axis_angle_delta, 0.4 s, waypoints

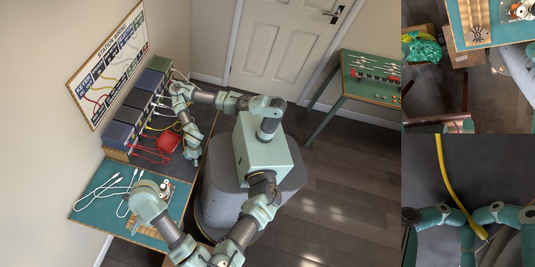R 294 -114 -1, 0 0 -100, -96 27 0, 11, tips 0 -11 132, 13 7 132, -13 7 132. L 458 282 310, 0 0 -100, 0 -100 0, 142, tips 0 82 147, 71 -41 147, -71 -41 147. Base. Camera 352 508 1190, -8 -55 -83, -100 6 5

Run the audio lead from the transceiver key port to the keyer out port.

right position: 0.0 0.0 -0.2; rotation: -0.38 0.91 0.14 0.1; gripper: 0.8; thumb: 0.0 0.2 0.0; index: -0.2 -0.1 -0.1; middle: 0.2 -0.1 -0.1
left position: 0.0 -0.1 0.0
base: 0.0 0.0 0.0
